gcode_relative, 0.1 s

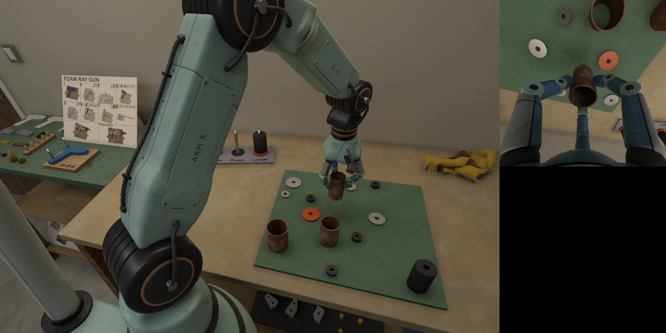R 404 -263 137, 1 -1 -100, 22 97 -1, 35, tips 0 -25 146, 22 13 146, -22 12 146. Base. Camera -204 -253 664, 73 29 -62, 30 -95 -9

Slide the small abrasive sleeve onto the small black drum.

G91 G1 X8.7 Y18.3 Z7.5 A0.0 B0.0 C0.0 S19.9
M100 (thumb) 0.0 1.4 -0.9
M100 (index) -1.9 -1.3 -1.3
M100 (middle) 2.4 -1.0 -1.5
